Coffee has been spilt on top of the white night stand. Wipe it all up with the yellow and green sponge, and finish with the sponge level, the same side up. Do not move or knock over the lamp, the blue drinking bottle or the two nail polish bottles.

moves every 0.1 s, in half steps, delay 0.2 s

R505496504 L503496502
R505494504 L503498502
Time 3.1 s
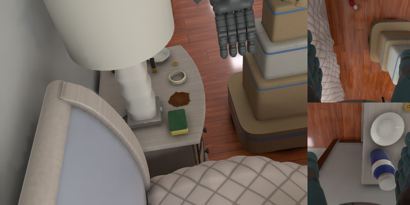C546 R455694564500600500506500400156t500404681i543593684m514593684r486593684l457593684e530625601 L534667474500600501495499600156t500597680i543407683m514407683r486407683l457407683e603627437

Re492498497 L502506501e495518504
Re494510498 L502516501e495526504
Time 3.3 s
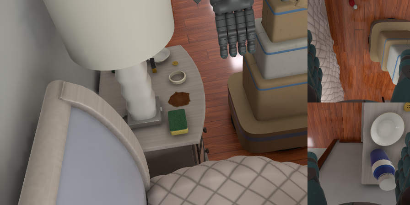C546 R455694564500600500506500400156t500404681i543593684m514593684r486593684l457593684e530625601 L534667474500600501495499600156t500597680i543407683m514407683r486407683l457407683e603627437

Re494518498 L503524502e493532502
Re491518499 L503528502e495536504
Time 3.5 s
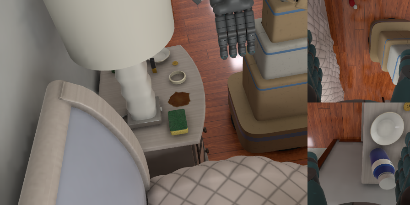C546 R455694564500600500506500400156t500404681i543593684m514593684r486593684l457593684e530626601 L534669474501600501495499600156t500597680i543407683m514407683r486407683l457407683e603628437

Re490520497 L503530502e495540504
Re490518497 L502528501e493538502
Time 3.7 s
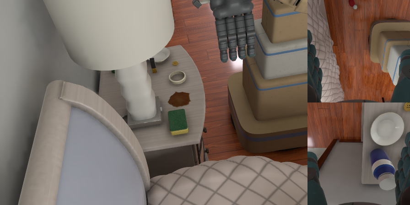C546 R455694564500600500506500400156t500404681i543593684m514593684r486593684l457593684e530631601 L534673474501600501495499600156t500597680i543407683m514407683r486407683l457407683e603633437

R505496504e490514497 L502524501e494532501
R503498502e490504497 L503516500e496524502
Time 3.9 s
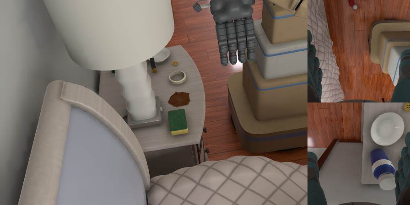C546 R455694564500600500506500400156t500404681i543593684m514593684r486593684l457593684e530635601 L534677474501600501495499600156t500597680i543407683m514407683r486407683l457407683e603636437

Re491494496 L504508501
L503500502
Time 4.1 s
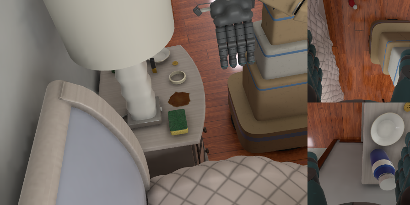C546 R455694564500600500506500400156t500404681i543593684m514593684r486593684l457593684e530637601 L534679473501600501495499600156t500597680i543407683m514407683r486407683l457407683e603638436

hold
hold
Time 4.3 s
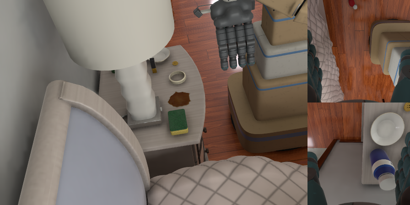C546 R455694564500600500506500400156t500404681i543593684m514593684r486593684l457593684e529638601 L534680474501600501495499600156t500597680i543407683m514407683r486407683l457407683e603638436

hold
L492504494500490503500t500494500i500506500m500506500r500506500l500506500
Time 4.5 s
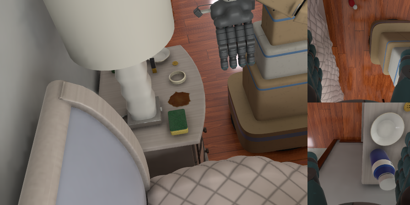C546 R455694564500600500506500400156t500404681i543593684m514593684r486593684l457593684e529637601 L534680474501600501495499600156t500597680i543407683m514407683r486407683l457407683e603639436

L479514485499480504500t500489500i500511500m500511500r500511500l500511500
L468522476501472506500t500488500i500512500m500512500r500512500l500512500
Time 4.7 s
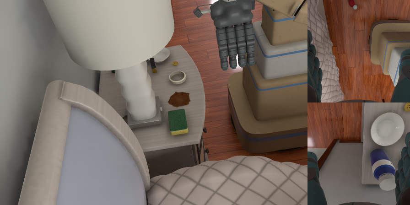C546 R455694564500600500506500400156t500404681i543593684m514593684r486593684l457593684e529637601 L533680473500600501492499600156t500595681i543408684m514408684r486408684l457408684e603639436

L460526473501466508500t500490500i500511500m500511500r500511500l500511500
L457528471501462508500t500490499i500511500m500511500r500511500l500511500
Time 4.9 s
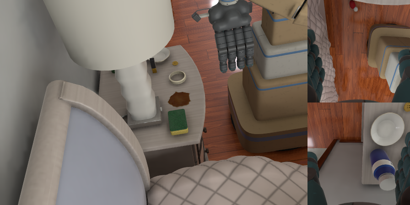C546 R455694564500600500506500400156t500404681i543593684m514593684r486593684l457593684e529637601 L530683470498600501482498598145t500588681i543417684m514417684r486417684l457417684e603641437

L458528469501462508500t500490500i500511500m500511500r500511500l500511500
L457528471501462508500t500490500i500511500m500511500r500511500l500511500
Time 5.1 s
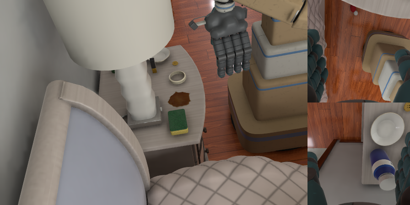C546 R455694564500600500506500400156t500404681i543593684m514593684r486593684l457593684e529637601 L525686467495600502468497595133t500582681i543423684m514423684r486423684l457423684e602643439

L457528471501462508500t500490500i500511500m500511500r500511500l500511500
R505496504 L457528471501462508500t500490500i500511500m500511500r500511500l500511500
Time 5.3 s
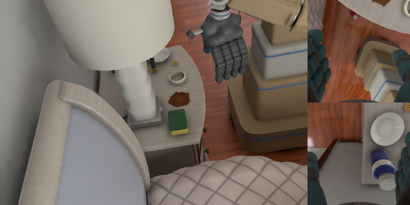C546 R455694564500600500506500400156t500404681i543593684m514593684r486593684l457593684e529638601 L520690464493600502455495589121t500577681i543430684m514430684r486430684l457430684e601646440

L457528471504460508500t500490500i500510500m500510500r500510500l500510500
L455528470504460508500t500490500i500504500m500504500r500504500l500504500
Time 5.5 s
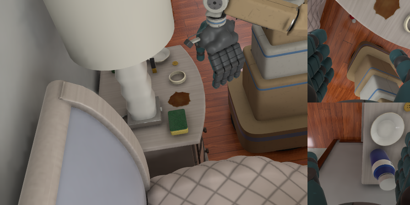C546 R455694564500600500506500400156t500404681i543593684m514593684r486593684l457593684e529638601 L515693460490600502443493582109t500572681i543436684m514436684r486436684l457436684e599648442

L455528470504462508500t500495500i500499500m500499500r500499500l500499500
L457528471504462508500t500497500i500502500m500502500r500502500l500502500
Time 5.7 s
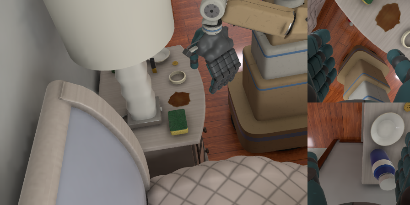C546 R455694564500600500506500400156t500404681i543593684m514593684r486593684l457593684e530638601 L509697457488599502431490572100t500567681i543441684m514441684r486441684l457441684e597650444

L455526470504462508500t500500499i500502500m500502500r500502500l500502500
L457528471505462506500t500497500i500503500m500503500r500503500l500503500
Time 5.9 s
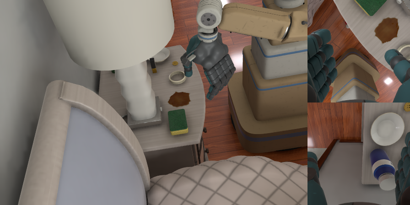C546 R455694564500600500506500400156t500404681i543593684m514593684r486593684l457593684e530638601 L504700453485599503422487561098t500565681i543440684m514440684r486440684l457440684e595651446

L454528471505462506500t500496500
L454528471505462506500t500499500i500500499m500500499r500500499l500500499
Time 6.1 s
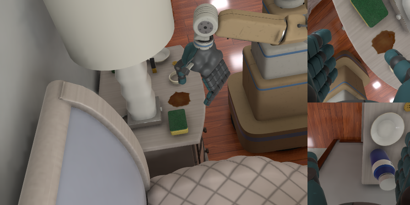C546 R455694564500600500506500400156t500404681i543593684m514593684r486593684l457593684e530638601 L499704450483599503415484549096t500564681i543442684m514442684r486442684l457442684e592653447

L455526470505462506500t500492500i500503500m500503500r500503500l500503500
L457528471505462506500t500499500i500501500m500501500r500501500l500501500
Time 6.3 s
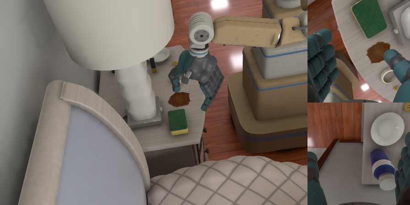C546 R455694564500600500506500400156t500404681i543593684m514593684r486593684l457593684e530638601 L494707447481598503409481536094t500562681i543443684m514443684r486443684l457443684e589654449

L457526471506462505500t500497500i500502500m500502500r500502500l500502500
L461522476506466505500t500500499i500499500m500499500r500499500l500499500
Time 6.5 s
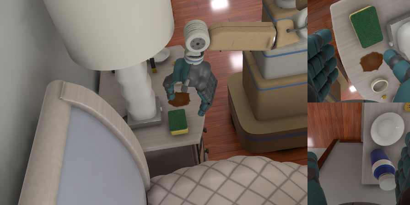C546 R455694564500600500506500400156t500404681i543593684m514593684r486593684l457593684e530638601 L489711443479598503405479522090t500560681i543444684m514444684r486444684l457444684e585654451

L464520478505470504500
L473516483502476504500
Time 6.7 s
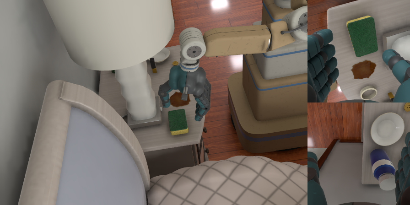C546 R455694564500600500506500400156t500404681i543593684m514593684r486593684l457593684e530638601 L484714440478598503403478509089t500560681i543444684m514444684r486444684l457444684e581654453

L478510486502482504500
L487504491502486504500
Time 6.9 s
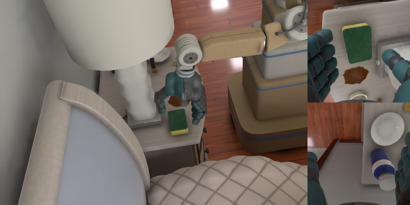C546 R455694564500600500506500400156t500404681i543593684m514593684r486593684l457593684e530638601 L481717438477597503403477500090t500559680i543444684m514444684r486444684l457444684e577654454

L492500494502490501500
hold
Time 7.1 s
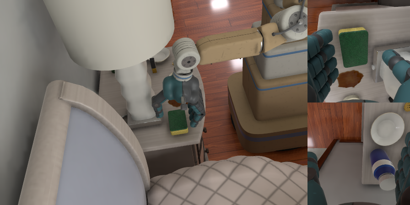C546 R455694564500600500506500400156t500404681i543593684m514593684r486593684l457593684e530638601 L479718436476597503403476494090t500560680i543443684m514443684r486443684l457443684e576654455

hold
hold
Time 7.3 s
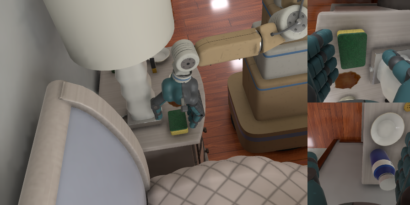C546 R455694564500600500506500400156t500404681i543593684m514593684r486593684l457593684e530638601 L478718436476597503403477492090t500560680i543443684m514443684r486443684l457443684e575654455

hold
hold
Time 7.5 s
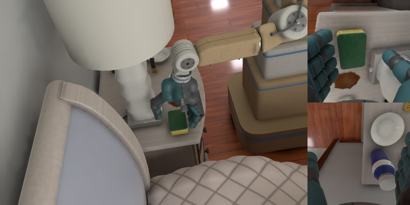C546 R455694564500600500506500400156t500404681i543593684m514593684r486593684l457593684e530638601 L478718436476597502403476492090t500560680i543443684m514443684r486443684l457443684e575654455

L502494504
L504492505
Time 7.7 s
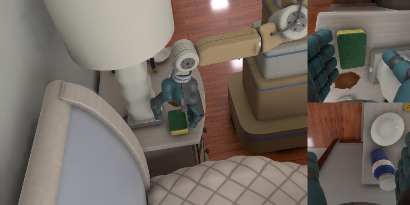C546 R455694564500600500506500400156t500404681i543593684m514593684r486593684l457593684e530638601 L478718436476597502403476492090t500560680i543443684m514443684r486443684l457443684e575654455

hold
hold
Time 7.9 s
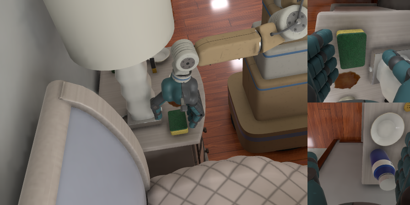C546 R455694564500600500506500400156t500404681i543593684m514593684r486593684l457593684e530638601 L478718436476597502403476492090t500560680i543443684m514443684r486443684l457443684e575654455

L503494500
hold
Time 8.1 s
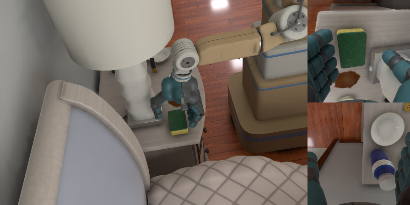C546 R455694564500600500506500400156t500404681i543593684m514593684r486593684l457593684e530638601 L478718436476597502403476492090t500560680i543443684m514443684r486443684l457443684e575654455

L503496502t500496501i500503500m500503500r500503500l500503500
L502506507499500494500t500494500i500505500m500505500r500505500l500505500
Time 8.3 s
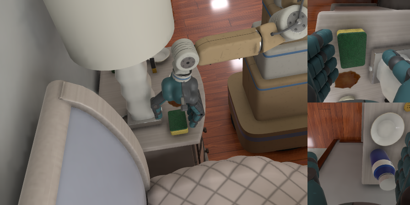C546 R455694564500600500506500400156t500404681i543593684m514593684r486593684l457593684e530638601 L478718436476597502403476492090t500560680i543443684m514443684r486443684l457443684e575654455

L505518511498502489500
L504526515497502483500t500499500i500501500m500501500r500501500l500501500
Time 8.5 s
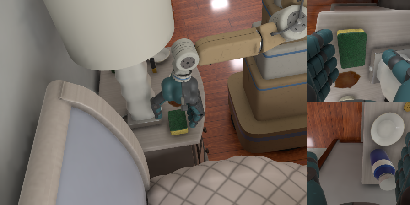C546 R455694564500600500506500400156t500404681i543593684m514593684r486593684l457593684e530638601 L479719436478597502403478492086t500558680i543446684m514446684r486446684l457446684e574654456

L505534514497502478500t500496500i500501500m500501500r500501500l500501500
L502532511497502478500t500498500i500503500m500503500r500503500l500503500
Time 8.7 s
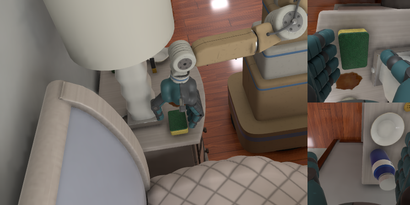C546 R455694564500600500506500400156t500404681i543593684m514593684r486593684l457593684e530638601 L479722437483599502402484493082t500555680i543447684m514447684r486447684l457447684e571654459

L502526507497500480500t500497500i500501500m500501500r500501500l500501500
L505518504498500486500t500494500i500502500m500502500r500502500l500502500
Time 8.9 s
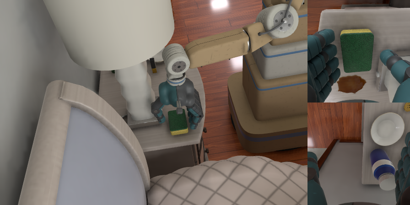C546 R455694564500600500506500400156t500404681i543593684m514593684r486593684l457593684e530638601 L479726438492600501400492494080t500554680i543448684m514448684r486448684l457448684e564653463

L505510504497500490500i500505500m500505500r500505500l500505500
R506496502 Lt500490500i500510500m500510500r500510500l500510500
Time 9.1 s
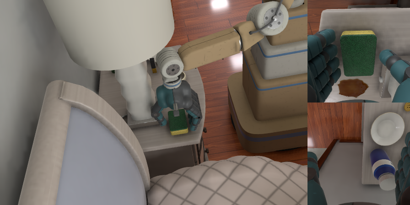C546 R455694564500600500506500400156t500404681i543593684m514593684r486593684l457593684e530638601 L479729439498600501400498494078t500553680i543449684m514449684r486449684l457449684e559651465

Lt500488500i500512500m500512500r500512500l500512500
Lt500488500i500512500m500512500r500512500l500512500
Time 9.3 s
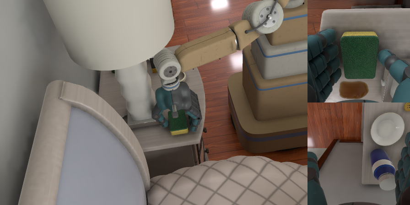C546 R455694564500600500506500400156t500404681i543593684m514593684r486593684l457593684e530638601 L479730439500600500400500494070t500549680i543453684m514453684r486453684l457453684e557651466

L503496502t500497500i500501500m500501500r500501500l500501500
Lt500494499i500502499m500502499r500502499l500502499
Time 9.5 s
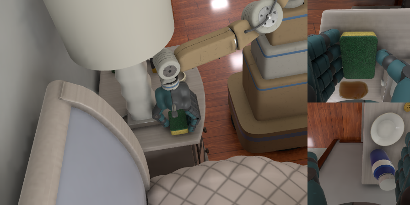C546 R455694564500600500506500400156t500404681i543593684m514593684r486593684l457593684e530638601 L479730439500600500400500494057t500543680i543460684m514460684r486460684l457460684e558651466

Lt500491498i500503499m500503499r500503499l500503499
hold
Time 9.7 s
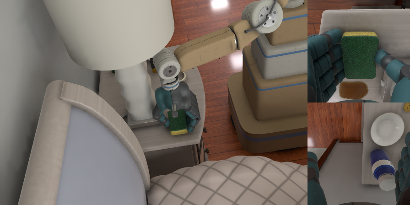C546 R455694564500600500506500400156t500404681i543593684m514593684r486593684l457593684e530638601 L479730439500600499400500494057t500543680i543460684m514460684r486460684l457460684e557651466

hold
Li500503500m500503500r500503500l500503500
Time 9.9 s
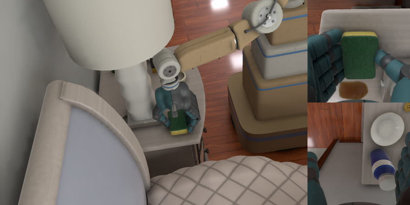C546 R455694564500600500506500400156t500404681i543593684m514593684r486593684l457593684e530638601 L479730439500600499400500494052t500539680i543461683m514461683r486461683l457461683e557651466

R505496504 Li500503500m500503500r500503500l500503500
L505494506i500503500m500503500r500503500l500503500
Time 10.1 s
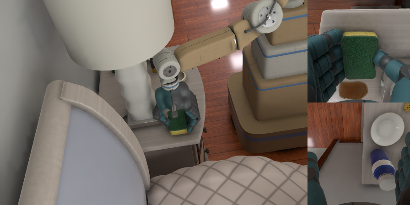C546 R455694564500600500506500400156t500404681i543593684m514593684r486593684l457593684e530638601 L479730439500600499400500494050t500538679i543462683m514462683r486462683l457462683e557651466

L510496517t500495500i500503500m500503500r500503500l500503500
L515498531t500494500
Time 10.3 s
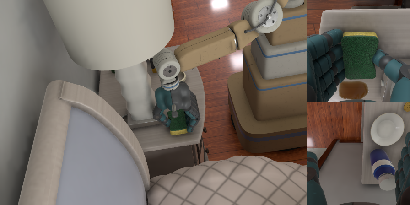C546 R455694564500600500506500400156t500404681i543593684m514593684r486593684l457593684e530638601 L479730439500600499400500494049t500538679i543463683m514463683r486463683l457463683e558651466

L519498546i500503499m500503499r500503499l500503499
L524498555500498500500t500494499i500503499m500503499r500503499l500503499
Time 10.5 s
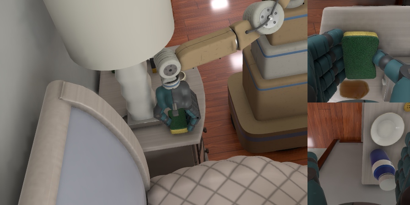C546 R455694564500600500506500400156t500404681i543593684m514593684r486593684l457593684e530638601 L480730441500600499400500494048t500538680i543463684m514463684r486463684l457463684e560653467

L525498558t500494499i500504499m500504499r500504499l500504499
L526500559i500503500m500503500r500503500l500503500
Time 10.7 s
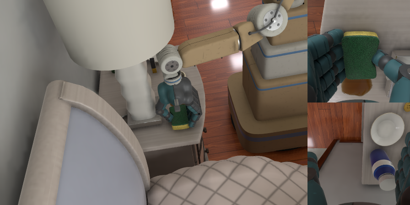C546 R455694564500600500506500400156t500404681i543593684m514593684r486593684l457593684e530638601 L482730447499600499400499494047t500537680i543464683m514464683r486464683l457464683e564657468

L526500559
L525500558501498498500
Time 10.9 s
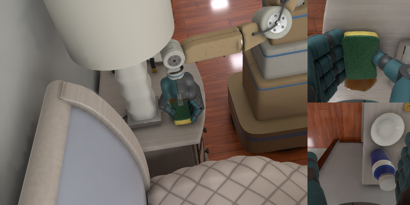C546 R455694564500600500506500400156t500404681i543593684m514593684r486593684l457593684e530638601 L485730453499600499400499493046t500537680i543465683m514465683r486465683l457465683e567661470

L522502558501496498500t500495499
L516502559503494500500
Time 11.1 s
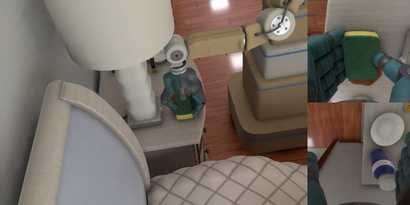C546 R456694564500600500506500400156t500404681i543593684m514593684r486593684l457593684e530638601 L487730459499600499400499493046t500537680i543465683m514465683r486465683l457465683e570664472

L507500555500492500500t500496500
L499500552500488500500
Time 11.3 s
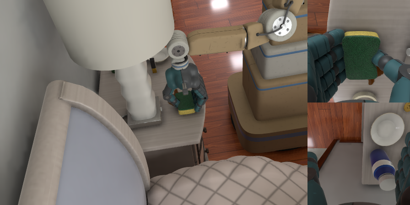C546 R455694564500600500506500400156t500404681i543593684m514593684r486593684l457593684e530638601 L489731464499600499400499491046t500537680i543465683m514465683r486465683l457465683e571665473

L495500551501486498500t500497500
L493500550501486498500i500501500m500501500r500501500l500501500
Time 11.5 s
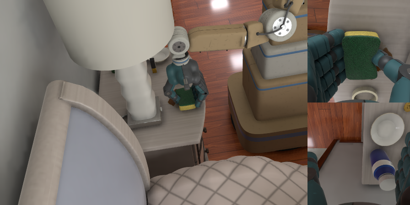C546 R456694564500600500506500400156t500404681i543593684m514593684r486593684l457593684e530638601 L489731470499600499401499486046t500537680i543465683m514465683r486465683l457465683e572668478

L491500546500484500500
L488498536502480501500
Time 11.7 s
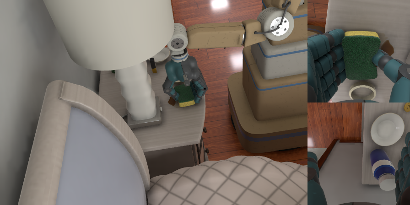C546 R455694564500600500506500400156t500404681i543593684m514593684r486593684l457593684e530638601 L488731475500600499402500481046t500537680i543465683m514465683r486465683l457465683e571669481

L484498518502476501500
L481498496500472500500t500497500
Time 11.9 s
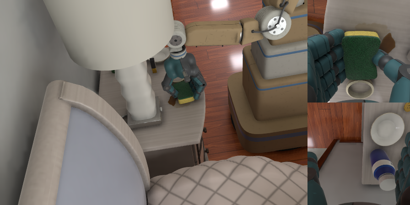C546 R456694564500600500506500400156t500404681i543593684m514593684r486593684l457593684e530638601 L487731479500600499403500474047t500537680i543465683m514465683r486465683l457465683e570670484

L477500478500466500500
L474498464499464502500
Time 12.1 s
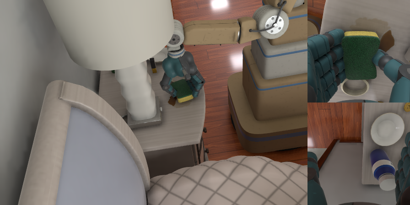C546 R456694564500600500506500400156t500404681i543593684m514593684r486593684l457593684e530638601 L485731479500600500406500465047t500537680i543464684m514464684r486464684l457464684e568669484

L479498457499464502500
L486498455499470502500
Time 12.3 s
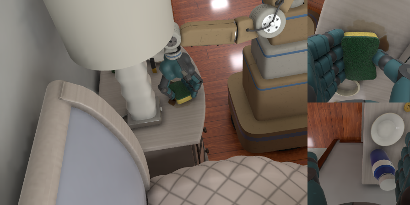C546 R455694564500600500506500400156t500404681i543593684m514593684r486593684l457593684e530638601 L482731475500600500412500452048t500538680i543464684m514464684r486464684l457464684e565666482

L497498453499480502500
L507498450
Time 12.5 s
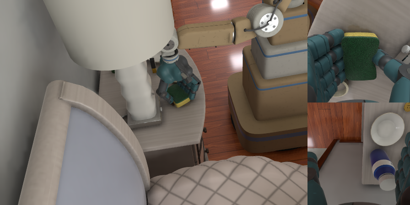C546 R455694564500600500506500400156t500404681i543593684m514593684r486593684l457593684e530638601 L480731472500600500417500444048t500538681i543464684m514464684r486464684l457464684e564665481

L512496449
L509494450500508500500
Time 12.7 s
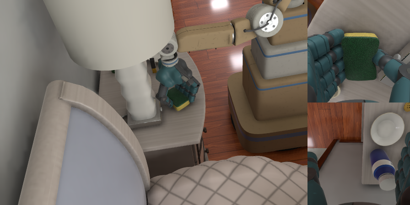C546 R455694564500600500506500400156t500404681i543593684m514593684r486593684l457593684e530638601 L480731466500600500420500440048t500538681i543464684m514464684r486464684l457464684e563663477

L505492446500522500500
L499488447499534502500
